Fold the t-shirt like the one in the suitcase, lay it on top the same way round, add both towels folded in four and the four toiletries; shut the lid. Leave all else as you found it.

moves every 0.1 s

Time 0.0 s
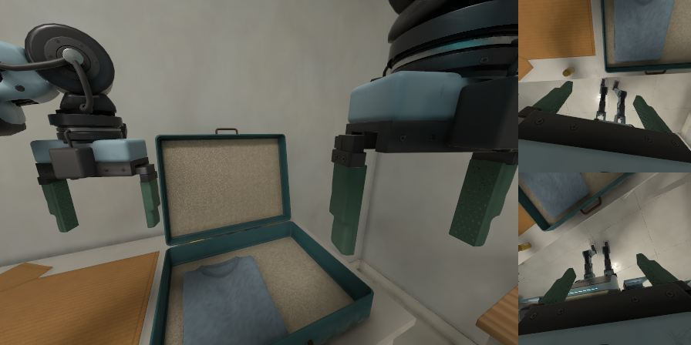C515 R533527280499600500599500510110e601509273 L445537305501600501600499510110e395508252 E494514

hold
E507503
E523509
E536515
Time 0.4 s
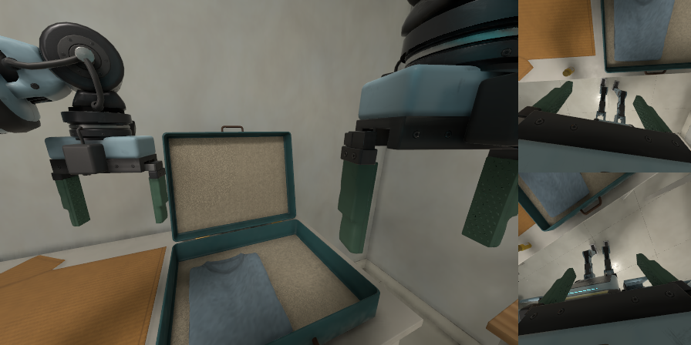C516 R536527278500600500600500506110e604508268 L449536308501600500600499505110e396508257 E497515

E534514
hold
hold
hold
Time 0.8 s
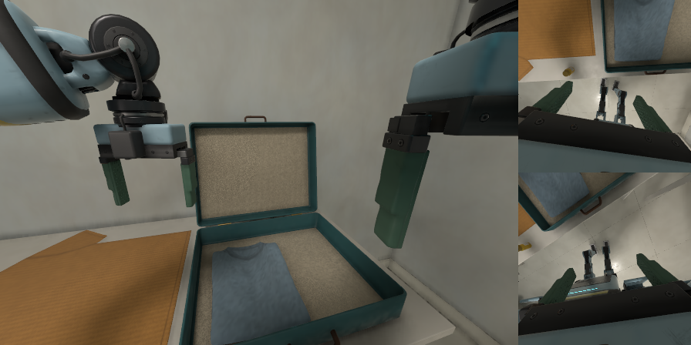C518 R541526274500600500600500496110e608507258 L458535312501600500600499495110e400506267 E503517

hold
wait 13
E491503
E470511
E438522
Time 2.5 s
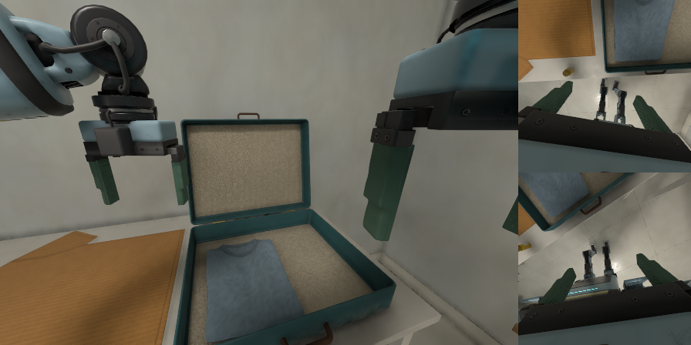C520 R538525277500600500600500502110e605507265 L452534309501600500600499502110e398506260 E499518

E405533
E377543
E360549
E354551
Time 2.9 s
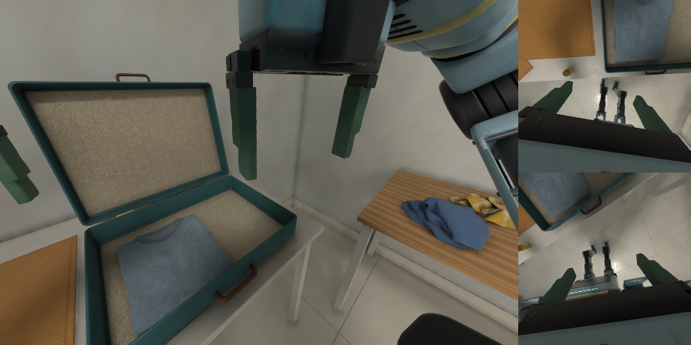C530 R506520288499600500586500552110e571502311 L415529273501600501586499551110e392501204 E469529

E360549
E378543
E407533
E443520
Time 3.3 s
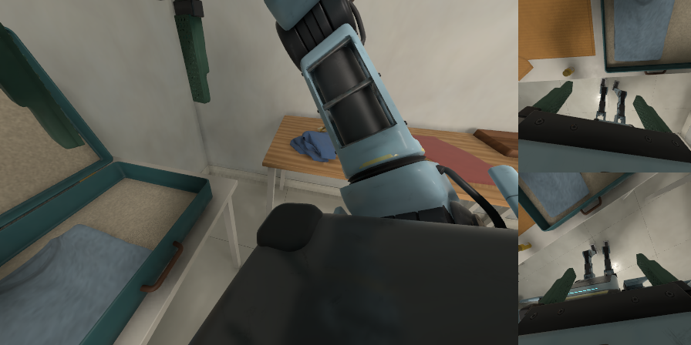C539 R476515284500600500553500585110e523497334 L401525230500600501553499585110e412496157 E443538

hold
hold
hold
hold
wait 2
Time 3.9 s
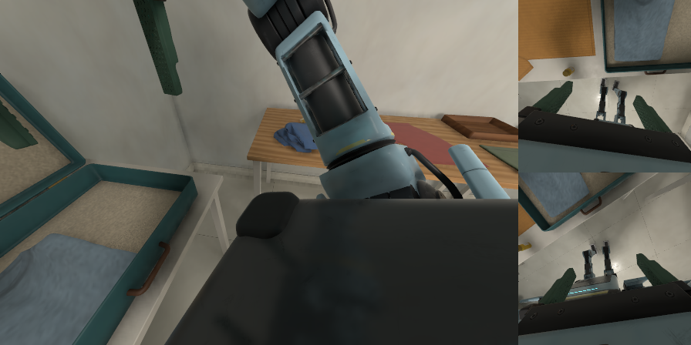C541 R470514281500600500544500590110e512496335 L401524220500600501545499589110e419495149 E437540

R501508504 L502506496
R502517509 L505514491
R504526514 L508522486
R504533518 L509527482
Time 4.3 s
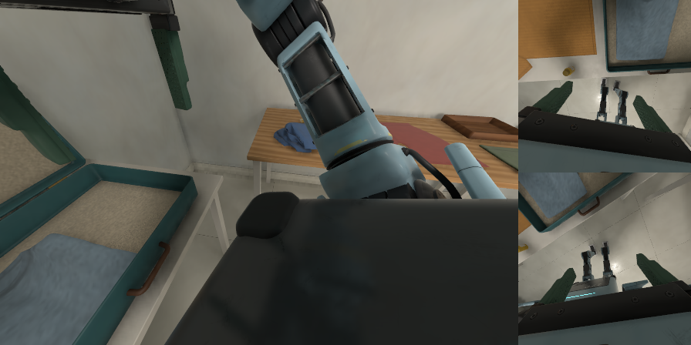C541 R471519284500600500544500590110e514501340 L403528218500600501545499589110e418498144 E437540

R504536520e515522519 L510530480
R505537520e517522518 L511531480
R506537519e516523517 L511530480e496522477
R505537520e516524515 L510530480
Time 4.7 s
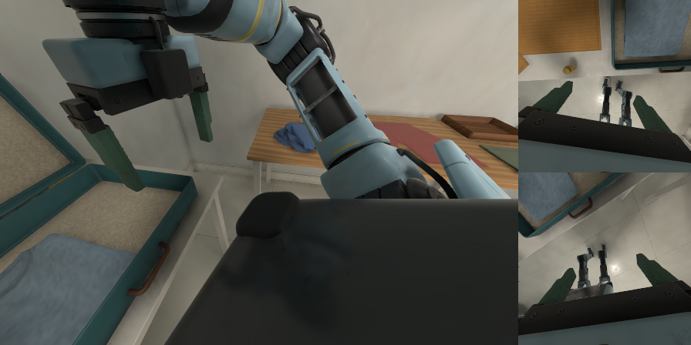C541 R473537293499600500544501590110e520511348 L408543208500600501545499589110e417506133 E437540

R504536520e517524514 L510530480
R504536520500501500500e517522511 L511530480
R505537520 L511530480
R505537520 L511530480
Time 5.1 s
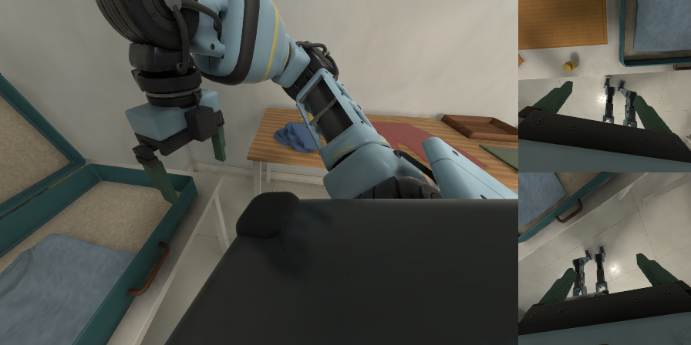C541 R475553302500600499545501589110e528521353 L412556200500600501545499589110e418514123 E437540

R505536520 L510530480499500500500
R505535519501500499500 L510529481
R504529516 L508524484
R503521511 L506517489
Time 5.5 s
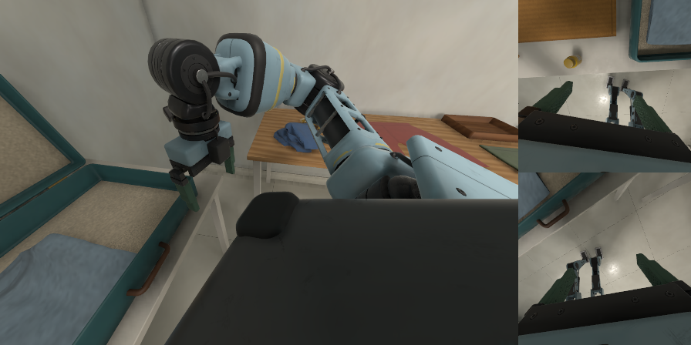C541 R477567310500600500545500590110e536531356 L416568192500600500545500589110e420521115 E437540

R502511505 L503509494
hold
hold
hold
E507500
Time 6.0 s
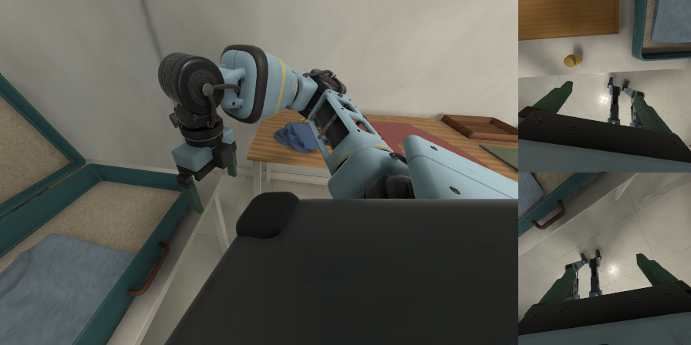C541 R477570311500600500544500590110e537532357 L417570190500600500545500589110e420523114 E437540

E526501
E555502
E587503
E617504
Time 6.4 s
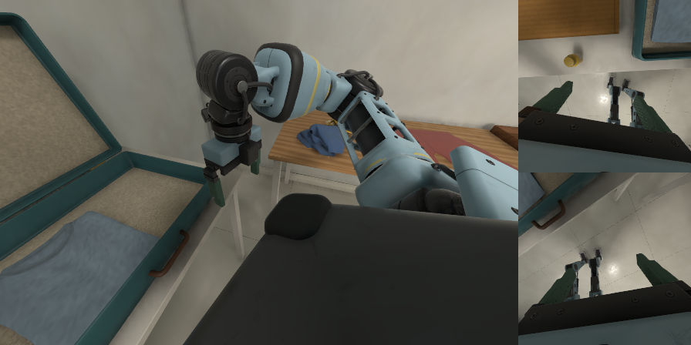C542 R494570314500600500560500580110e561532348 L412570207500600500560500580110e401523131 E448540

R500500501 E640505
E653506
E657506
E651505
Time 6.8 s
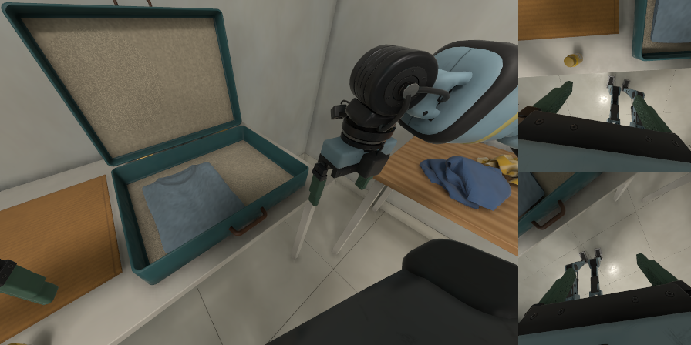C543 R548569302500600500596500529110e623531290 L419569263500600500596500529110e366522207 E483542

E635505
E610504
E578503
hold
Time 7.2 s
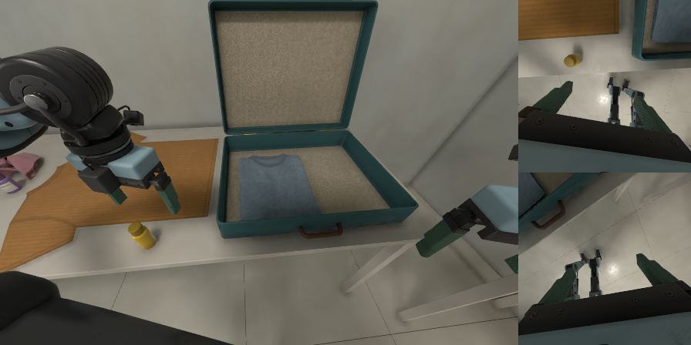C544 R579569272500600500598500482110e640531227 L446569297500600500598500482110e374522272 E511543

hold
hold
hold
hold
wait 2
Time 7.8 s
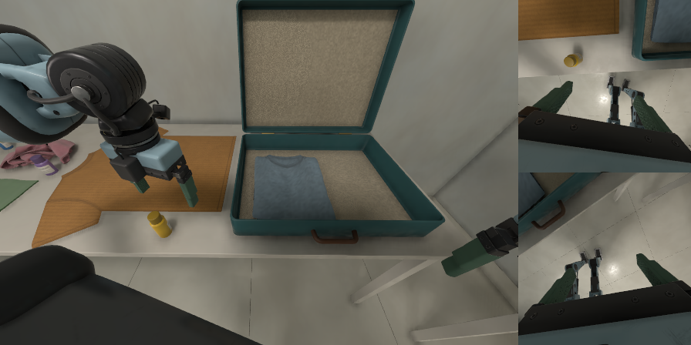C544 R584569263500600500596500472110e639531212 L454569302500600500596500471110e379522286 E517543

E505499
E524495
E555488
E587481
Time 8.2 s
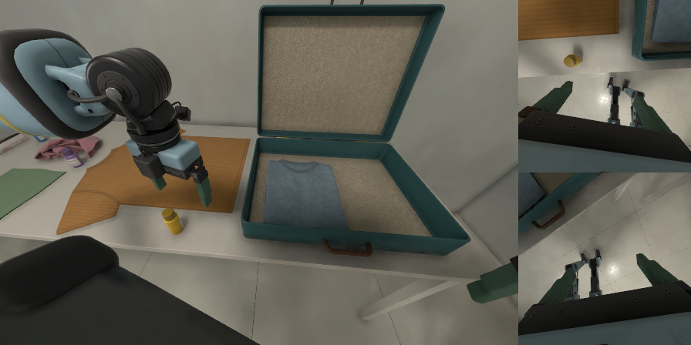C543 R588570252500600500591500459110e636532194 L465570307500600500591500459110e388522301 E525541

E611476
E617475
E605478
E575484
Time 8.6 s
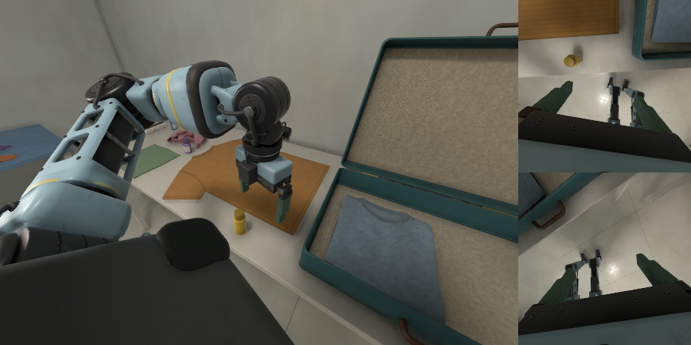C537 R591572208500600500563500422110e608534135 L507572314500600500563500422110e436525343 E552536

hold
hold
hold
hold
hold
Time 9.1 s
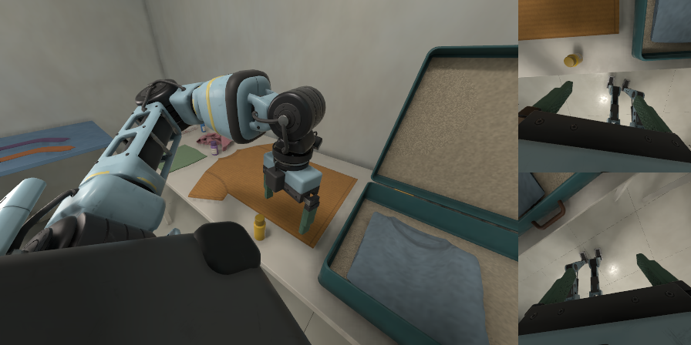C536 R590573200500600500555500416110e599535125 L516573313500600500555500416110e448526349 E557534

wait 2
E493504
E471517
E439536
E405557
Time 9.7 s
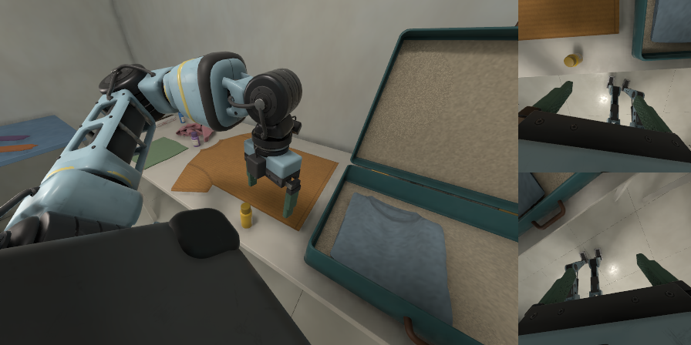C541 R592571214500600500567500425110e612533141 L502570315500600500566500425110e430523340 E549539

E379573
E364582
E363582
E376574
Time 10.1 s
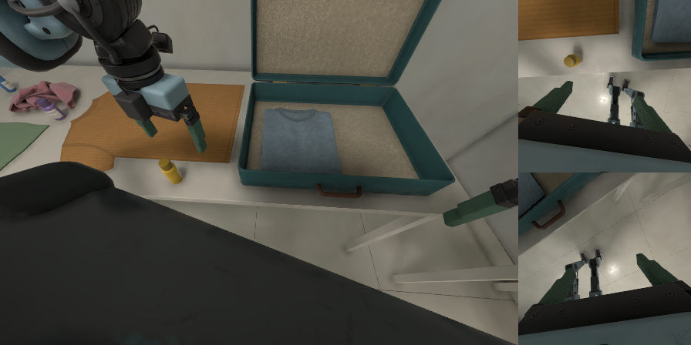C560 R583562269500600500596500473110e639524218 L453562305500600500596500473110e378515288 E516559

E402559
E437538
hold
hold
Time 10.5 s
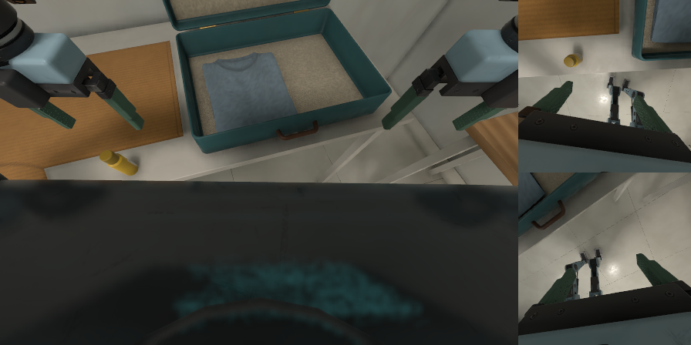C570 R569559293500600500600500501110e637521260 L434559292500600500600500500110e367512255 E500569

hold
hold
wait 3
B500501500
B500503501
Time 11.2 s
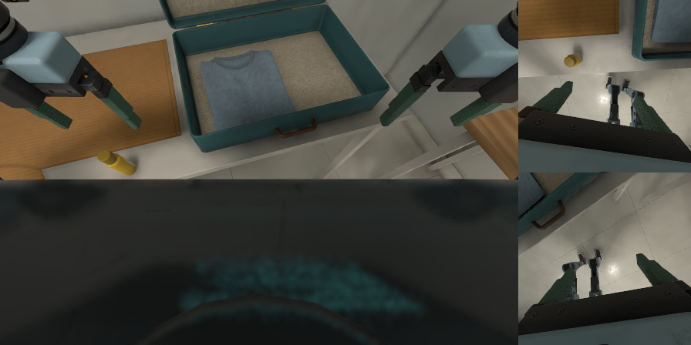C570 R568559294500600500600500501110e636521261 L433559292500600500600500501110e367512254 E500569

R499500500 B500507503
B501510504
B501513504
B501515505
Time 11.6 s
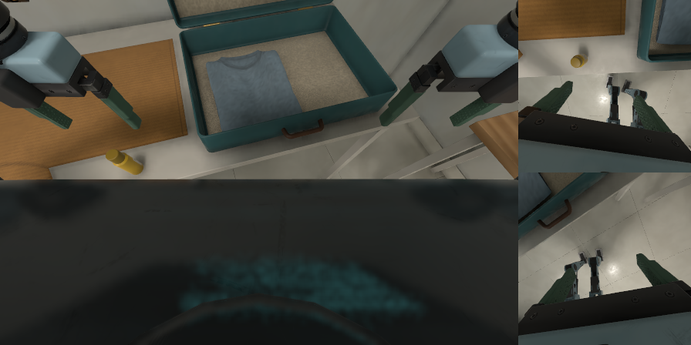C570 R568559294500600500600500501110e637521261 L433559292500600500600500501110e368512254 E500569

B501518506
B501520508
B501523508
B501525509
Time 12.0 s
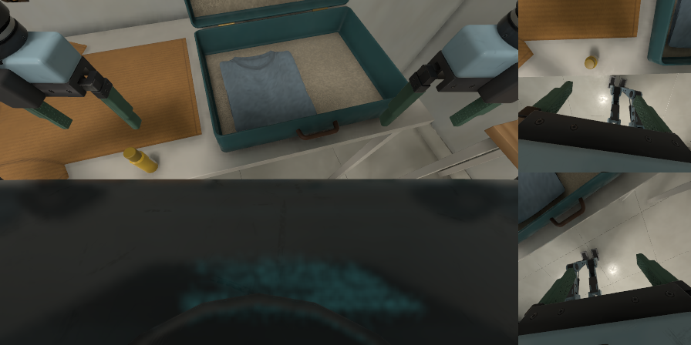C570 R568559294500600500600500501110e638521261 L433559292500600500600500501110e368512254 E500569

B502528510
B502530511
B502532511
B501533512
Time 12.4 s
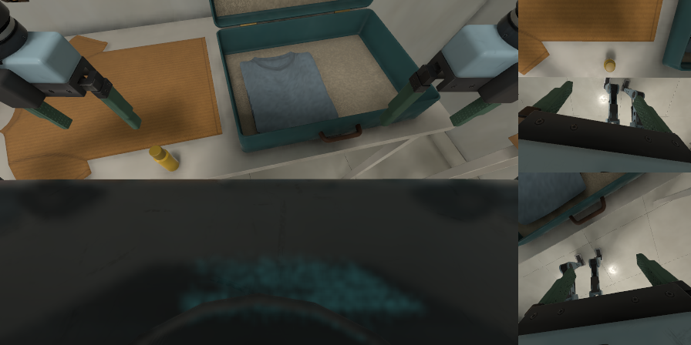C570 R568559294500600500600500501110e636521261 L433559292500600500600500501110e367512254 E500569

B501535513
B502536513
B502538513
B502539514
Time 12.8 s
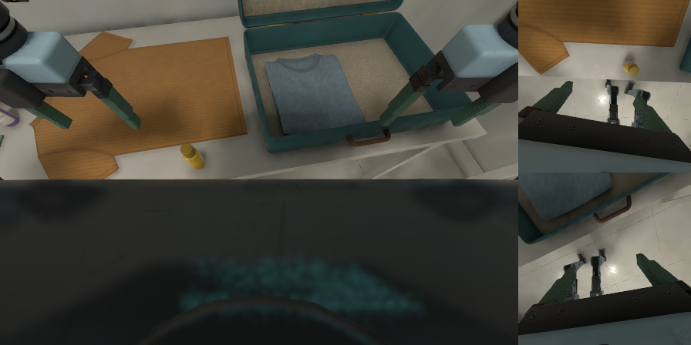C570 R568559294500600500600500501110e639521260 L433559292500600500600500501110e369512254 E500569

B502539514
B502539514
B502540514
B502540515
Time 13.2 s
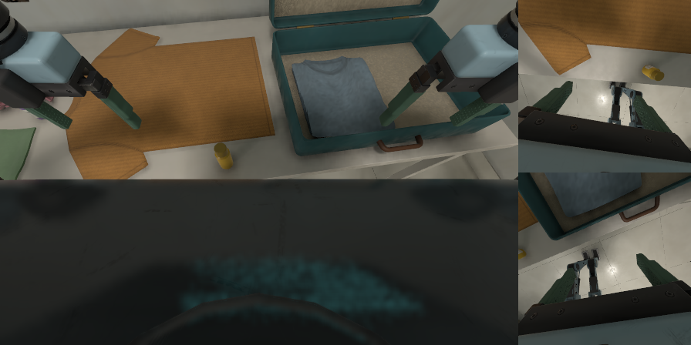C570 R568559294500600500600500501110e639521260 L433559292500600500600500501110e369512255 E500569

B502540515
B502540514
B502539514
B502538514
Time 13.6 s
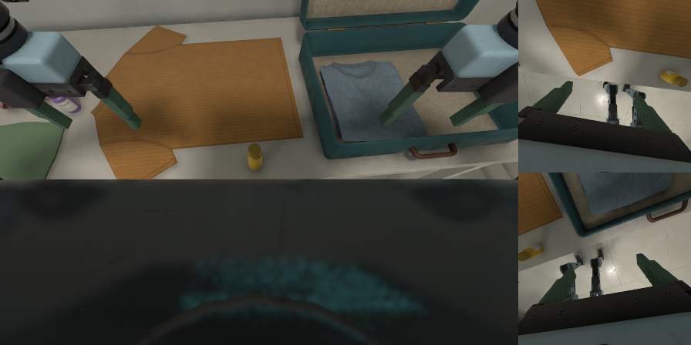C570 R568559294500600500600500501110e639521260 L433559292500600500600500501110e369512255 E500569

B502537513
B502536513
B502535512
B502533512
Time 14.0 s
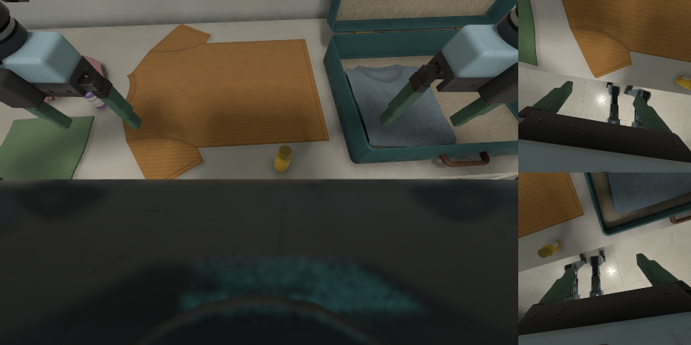C570 R568559294500600500600500501110e636521261 L433559292500600500600500501110e367512254 E500569

B501531511
B501529511
B501527510
B502525509
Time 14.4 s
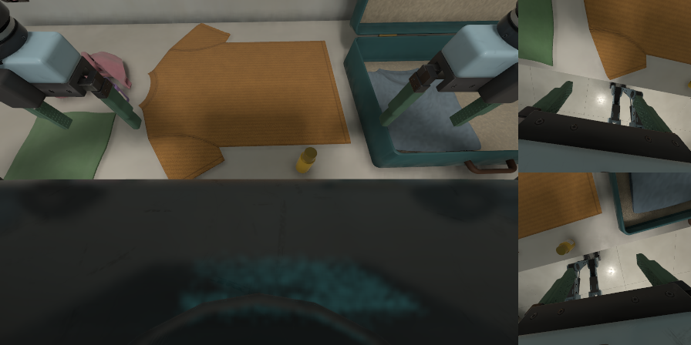C570 R568559294500600500600500501110e638521261 L433559292500600500600500501110e368512255 E500569

B502522508
B501520507
B501517506
B501514505
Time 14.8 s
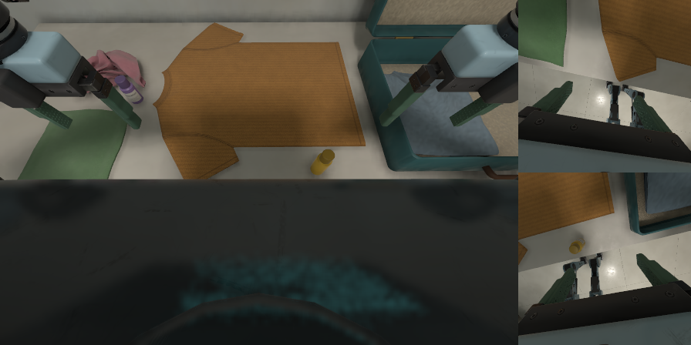C570 R568559294501600500600499501110e637521261 L433559292500600500600500501110e368512254 E500569

B501512504
L501500500 B500509503
B500506502
hold
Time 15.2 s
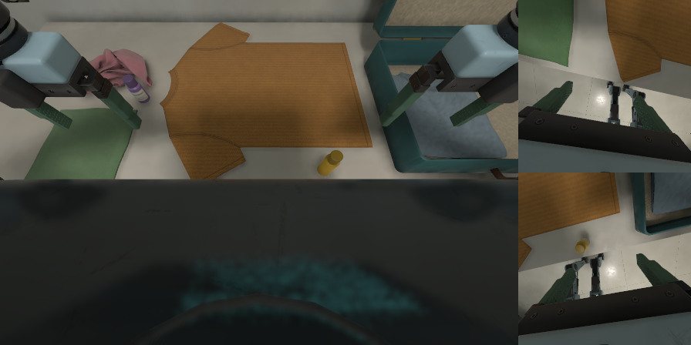C570 R568559294501600500600499501110e637521261 L433559292500600500600500501110e367512254 E500569

hold
hold
hold
hold
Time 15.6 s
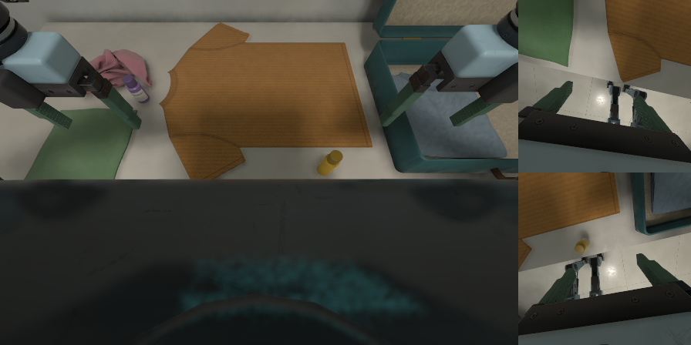C570 R568559294500600500600500501110e636521261 L433559292500600500600500501110e367512254 E500569

hold
E500488
E500462
E500434
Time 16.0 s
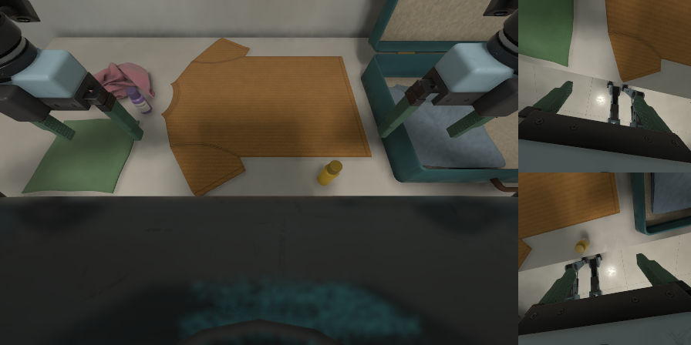C567 R568560293500600500600500501110e636522260 L433560291500600500600500501110e367513253 E500566

E500417
E500423
E500448
hold
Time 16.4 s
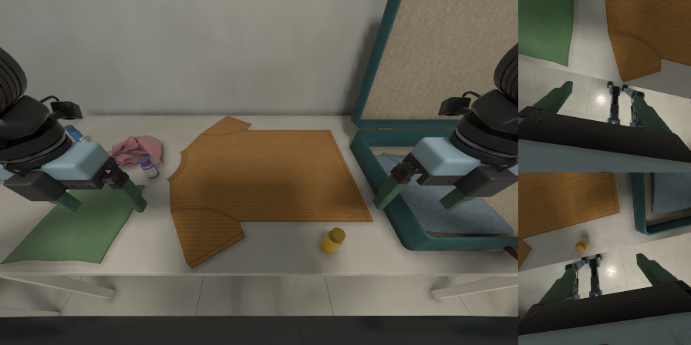C548 R569567287500600500600500501110e636529254 L434567285500600500600500501110e367520248 E500547

hold
hold
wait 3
E502500
E517500
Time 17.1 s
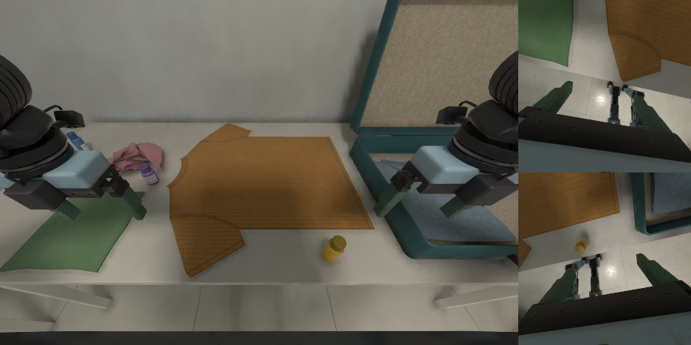C547 R569568286500600500600500501110e636530254 L434568285500600500600500501110e367520248 E500546

E544500
E578500
E609500
E631500
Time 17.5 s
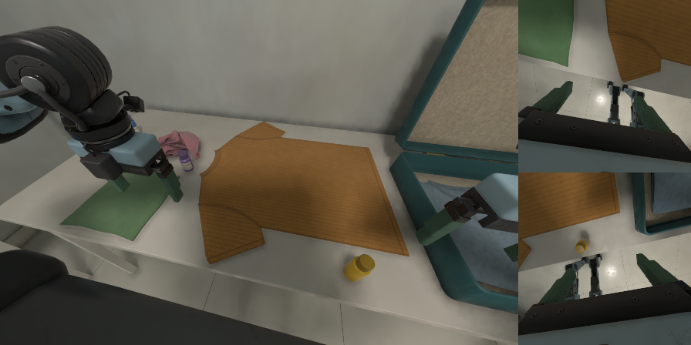C547 R583568266500600500597500474110e639530217 L452568301500600500597500474110e378520283 E515546

E639500
E633500
E613499
E581499
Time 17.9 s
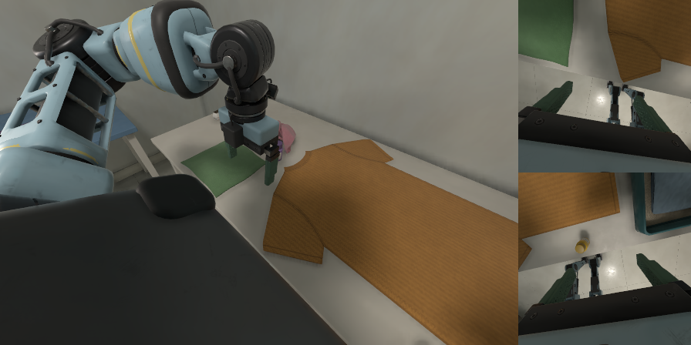C547 R592568216500600500567500426110e613530144 L501568316500600500567500426110e429520341 E548546

hold
hold
hold
hold
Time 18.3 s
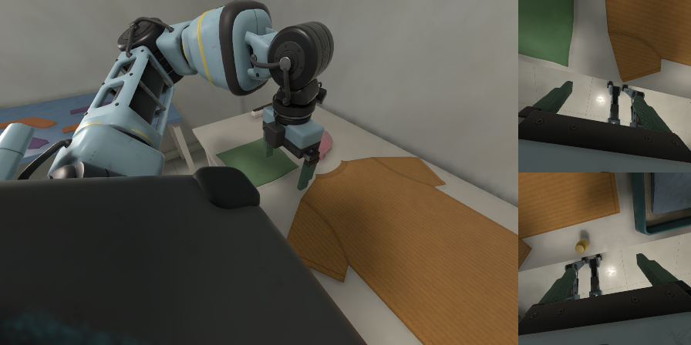C547 R590568202500600500555500417110e599530128 L515568315500600500555500417110e447520350 E557546

hold
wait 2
R504504501500500500495 L501503498499503501495
R509508503500500500485 L502507496497506502485
R514512505 L504511493495509503500
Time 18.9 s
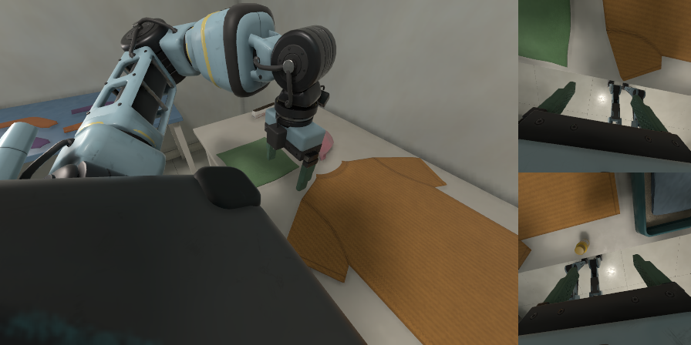C547 R591569202500600500555500416095e599531127 L516569314499600498551499414095e449521351 E557546

R517514506500500500490 L505514492494511504490
R518516507 L505515491494513505500
R519517507500499500490 L505515491494513505490
R519517506 L504515491494513505500
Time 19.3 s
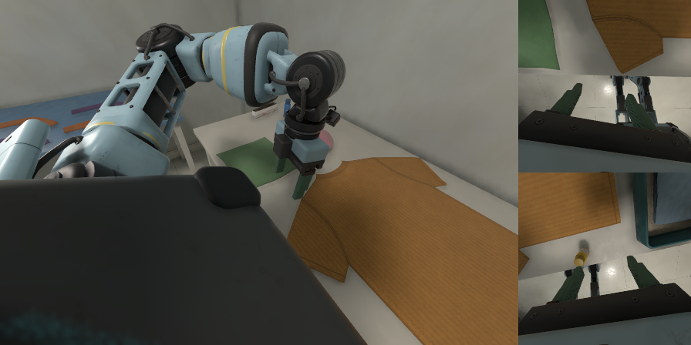C547 R598575205500600499555500417078e600534129 L518574311492599491537495407078e455523352 E557546

R519516506501500499490 L504515491493513504491
R518516507 L505515491493513504500
R518516507500500500491 L505514492494512505490e517502500
R519517507 L504514492494512505500
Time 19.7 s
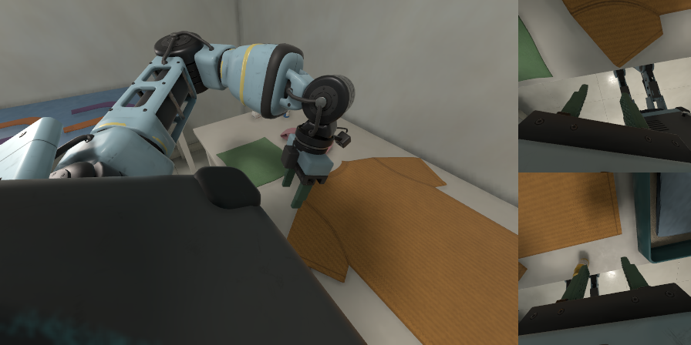C547 R607583208500600500556500417056e602537132 L520582306482597483517487402056e462525352 E557546

R519517506500500500490 L504515492494513504490
R519516507e503503506 L504515492494513504500
R518515506500500500495e503502507 L504514492494512505495
R515513505 L504511493495510504500
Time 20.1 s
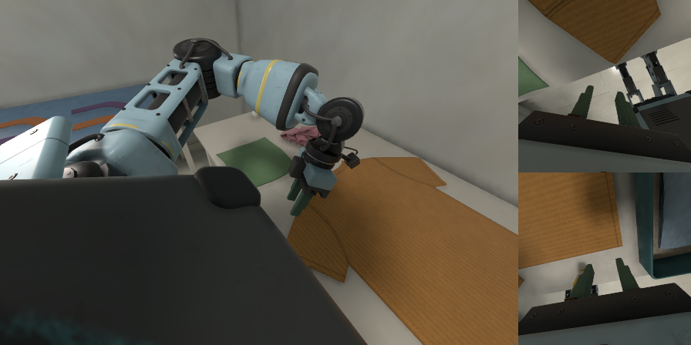C547 R615590211500600500556500417041e603538135 L522588303471594479500478402041e471528352 E557546

R510510504 L503508495496507502500
R505505502501499499500 L501504498498504501500
hold
hold
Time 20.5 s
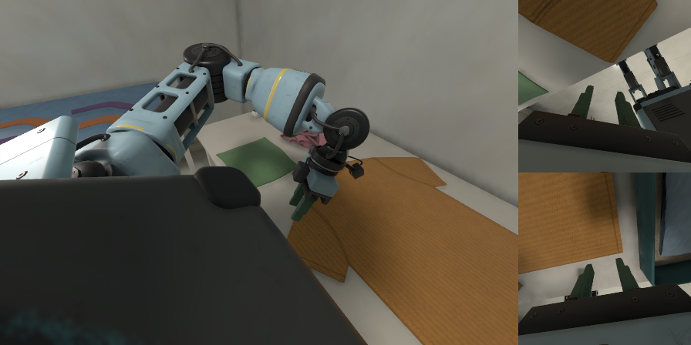C547 R618593212500600500556500417041e604540136 L523590302468592478494475403041e474529351 E557546

hold
E498500
E484500
E456500
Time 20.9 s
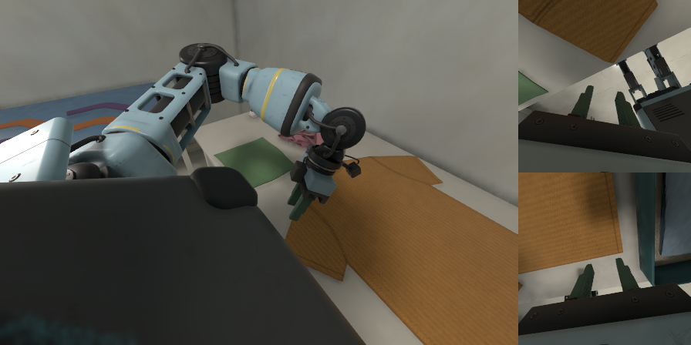C547 R618593216500600500559500419041e607540139 L520590302469592477497475403041e469529350 E555546

E422500
E391500
E369500
E361500
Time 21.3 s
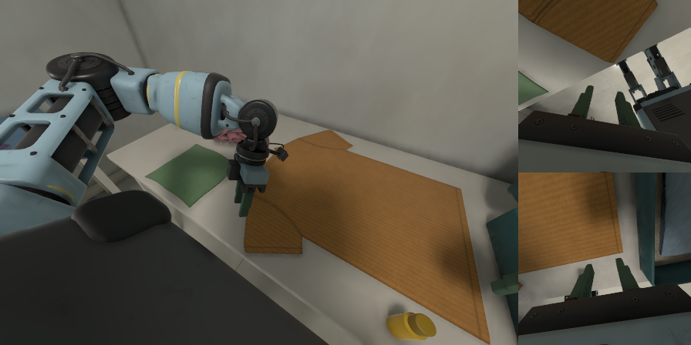C547 R613593260500600500585500447041e631540184 L490590304479592467533475409041e425529329 E534546

E367500
E387500
E419500
hold
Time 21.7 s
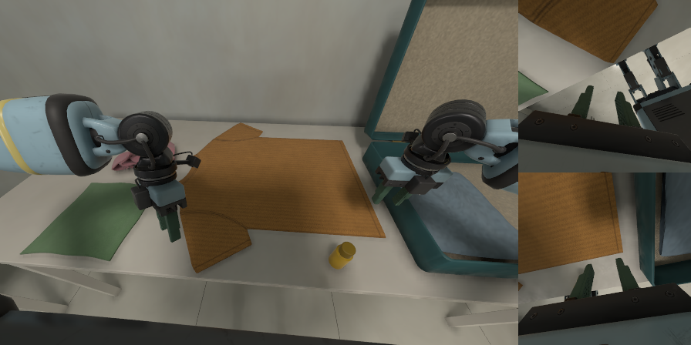C547 R579593313500600500600500499041e633540257 L451590286500592461575475439041e382529274 E502546

hold
hold
hold
hold
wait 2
